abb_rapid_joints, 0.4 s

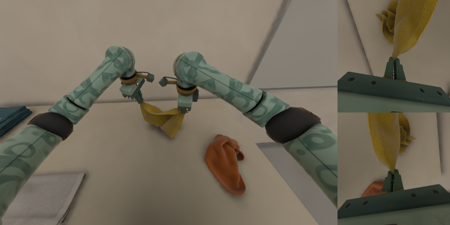R joints 91 8 -68 84 112 -133 28, 556 -8 1034, 28 -1 -96, 96 -3 28, 5. L joints 78 29 -46 87 108 -135 -12, 607 205 1035, 29 -6 -95, -93 22 -30, 4. Torso joints 296. Base. Head 7 40. Camera 168 11 1341, 76 9 -64, 12 -99 0
T_ROB_R: MoveAbsJ [90.9,7.7,-67.8,83.6,111.5,-132.6,27.8], vmax, fine, tool0;
T_ROB_R: g_MoveTo 4.7;
T_ROB_L: MoveAbsJ [78.5,29.2,-45.7,87.3,108.0,-134.8,-12.2], vmax, fine, tool0;
T_ROB_L: g_MoveTo 4.1;
Set_torso [295.7];
Set_base [0.0,0.0,0.0];
Set_head [7.0,40.0];

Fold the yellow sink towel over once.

T_ROB_R: MoveAbsJ [96.7,9.6,-69.0,90.4,110.3,-135.3,36.9], vmax, fine, tool0;
T_ROB_R: g_MoveTo 2.5;
T_ROB_L: MoveAbsJ [80.8,34.5,-44.9,99.7,106.9,-133.1,-3.1], vmax, fine, tool0;
T_ROB_L: g_MoveTo 2.0;
Set_base [0.0,-0.2,0.0];
Set_head [7.1,40.0];
